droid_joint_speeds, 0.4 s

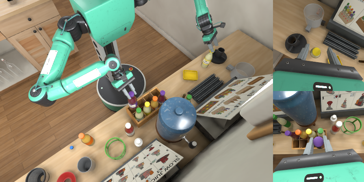R joints 76 51 -72 129 -126 88 69, 560 -190 295, 58 5 -81, 8 -100 0, 30. L joints 110 79 -124 114 -129 55 67, 595 497 215, 59 19 -79, 29 -96 -1, 59. Torso joints 654. Camera 910 -379 1055, -41 26 -88, 61 79 -5

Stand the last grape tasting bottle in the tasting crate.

[-0.04, 0.01, -0.02, 0.00, -0.04, -0.03, 0.00, 1.00, 0.00, 0.00, 0.00, 0.00, 0.00, 0.00, 0.00, 0.47, 0.000]
